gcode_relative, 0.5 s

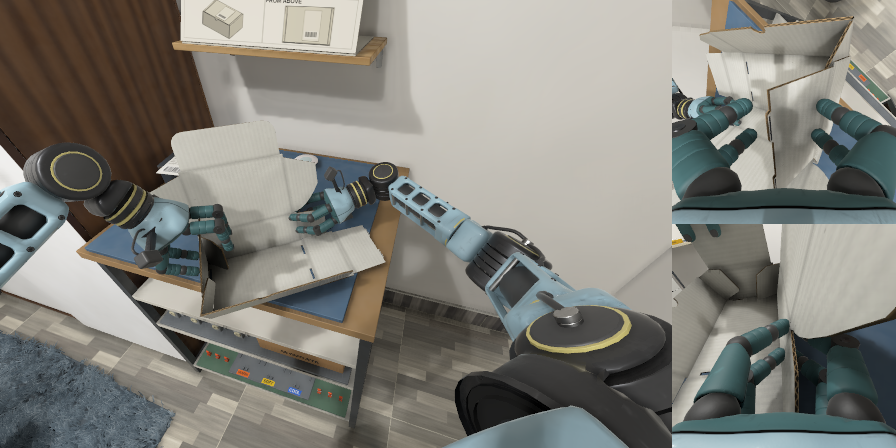R 568 -231 65, 25 92 -30, 95 -29 -10, 0, tips 19 0 129, 19 12 130, -19 8 129, -19 -4 130. L 515 -44 128, -10 -50 -86, 21 84 -51, 61, tips 18 39 121, 19 -38 120, -19 -38 120, -19 39 121. Base. Head -33 43. Camera 121 -46 506, 61 -40 -68, -54 -84 0

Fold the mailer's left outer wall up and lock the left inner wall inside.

T1 G91 G1 X-0.1 Y0.4 Z0.1
T1 M100 (index) 0.0 0.0 1.0
T1 M100 (middle) 0.0 -0.9 0.0
T2 G91 G1 X22.3 Y98.3 Z0.2 A-12.1 B2.6 C-0.6 S60.2
T2 M100 (thumb) 0.0 0.1 -0.4
T2 M100 (ring) 0.0 1.1 -0.9
